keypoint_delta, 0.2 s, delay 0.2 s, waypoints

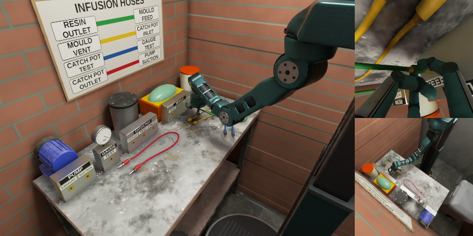R 96 657 1057, -22 79 58, -77 -50 40, 25, tips 0 29 106, 14 8 149, -15 9 150. Base. Camera 705, 0 57 82, 100 0 0

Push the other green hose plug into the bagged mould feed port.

R477500517490492506512506494t500500500i488494493m513493492 B500500500
